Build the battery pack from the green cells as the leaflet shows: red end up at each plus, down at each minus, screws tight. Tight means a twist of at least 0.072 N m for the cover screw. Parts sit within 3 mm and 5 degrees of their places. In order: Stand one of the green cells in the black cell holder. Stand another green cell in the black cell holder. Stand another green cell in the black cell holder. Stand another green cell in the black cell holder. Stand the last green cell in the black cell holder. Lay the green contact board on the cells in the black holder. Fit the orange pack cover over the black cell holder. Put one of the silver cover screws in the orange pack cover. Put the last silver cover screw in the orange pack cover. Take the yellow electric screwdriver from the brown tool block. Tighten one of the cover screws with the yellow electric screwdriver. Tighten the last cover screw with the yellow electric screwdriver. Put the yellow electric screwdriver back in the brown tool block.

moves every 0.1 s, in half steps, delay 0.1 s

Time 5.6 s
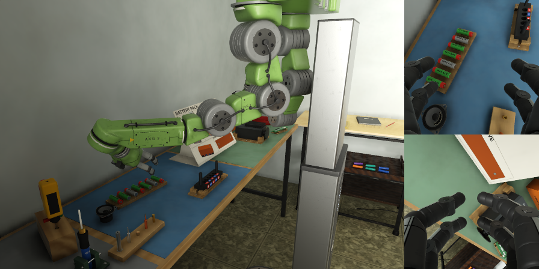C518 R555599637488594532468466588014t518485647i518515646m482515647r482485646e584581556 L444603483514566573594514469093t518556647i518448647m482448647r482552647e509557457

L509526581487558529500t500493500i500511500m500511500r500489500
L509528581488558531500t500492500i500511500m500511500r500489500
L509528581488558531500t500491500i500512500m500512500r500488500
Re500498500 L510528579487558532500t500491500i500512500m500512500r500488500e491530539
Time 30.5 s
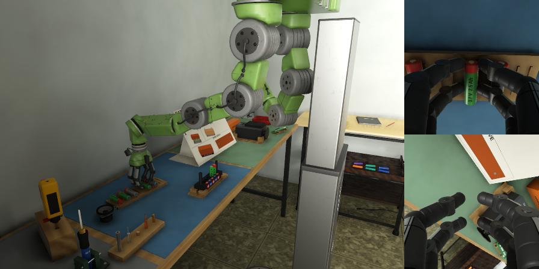C518 R555599638488594532468466588014t518485647i518515646m482515647r482485646e585581556 L435646531501600500562500579013t518514646i518485646m482485646r482513645e497562492

Lt500468479i500545467
Lt500469480r500458470
L504508496
L504506496
L504502496
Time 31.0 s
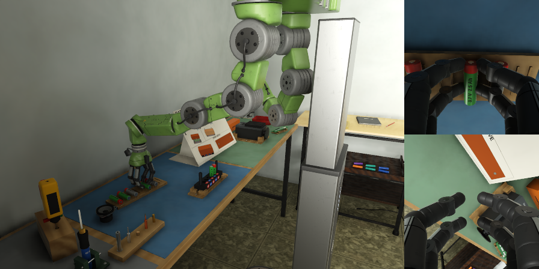C518 R555599638488594532468466588014t518485647i518515646m482515647r482485646e585581556 L435646531501600500562499579011t518512645i518485646m482485646r482512644e496562492

L504496496
L504490499
L503478500
L500466503503500503500
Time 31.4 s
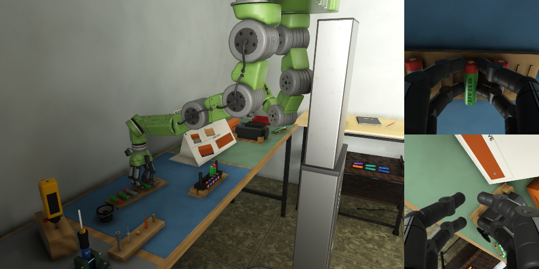C518 R555599638488594532468466588014t518485647i518515646m482515647r482485646e585581556 L435646531501600499562500579011t519512645i518485646m482485646r482512644e497562491

L491454517511502503500
L478446535523506503500
L462450562538510508500
L455462583552512511500e486508494
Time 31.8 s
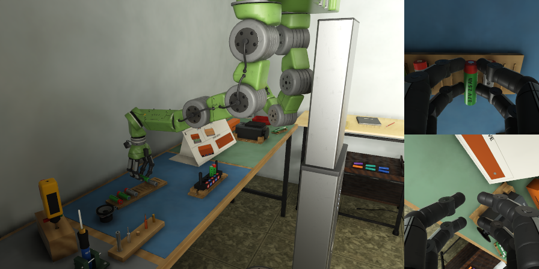C518 R555599638488594532468466588014t518485647i518515646m482515647r482485646e585581556 L433637535499600507563495577011t519512645i518485646m482485646r482512644e498560490

L456470595562514515500
L460470597565516518500
L470470596568516521500
L483472592566514522500
